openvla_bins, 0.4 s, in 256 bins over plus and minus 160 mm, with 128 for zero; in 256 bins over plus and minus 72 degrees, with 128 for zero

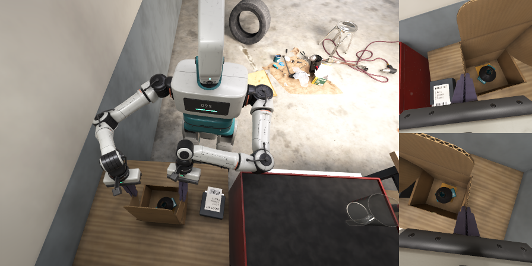R -295 270 811, 2 67 74, -100 9 -5, 2. L -73 285 798, -8 86 50, -97 -17 15, 2. Base. Camera 1058, -3 -48 -88

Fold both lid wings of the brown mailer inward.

143 127 135 122 141 145 0 114 125 136 121 114 111 0 128 128 128
